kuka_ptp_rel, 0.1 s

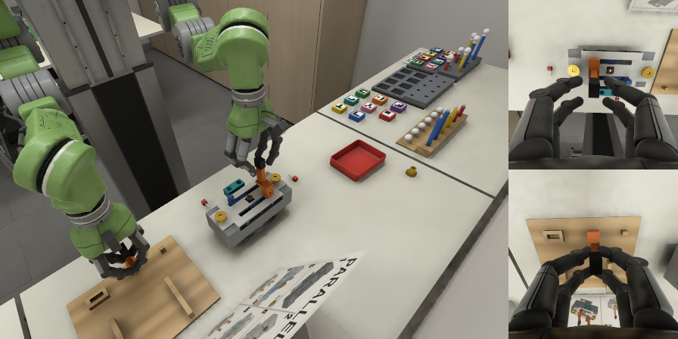R joints 4 -25 81 48 135 128 40, 477 -224 88, 1 1 -100, -1 100 1, 4, tips 18 -8 145, 18 12 146, -18 4 146, -18 -5 147. L joints -15 -13 80 47 121 145 -132, 499 86 162, 3 0 -100, 1 -100 0, 30, tips 18 23 146, 18 -23 146, -18 -23 146, -18 23 146. Torso joints 738. Base. Camera 857 -203 582, -56 45 -69, 66 75 -6

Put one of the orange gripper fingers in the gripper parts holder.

R: PTP_REL {A1 -0.02, A2 0.00, A3 -0.08, A4 0.05, A5 0.03, A6 -0.06, A7 0.06}
R: GRIP(0.0)
L: PTP_REL {A1 0.03, A2 -0.06, A3 -0.59, A4 0.38, A5 0.45, A6 -0.58, A7 0.42}
L: GRIP(30.1)
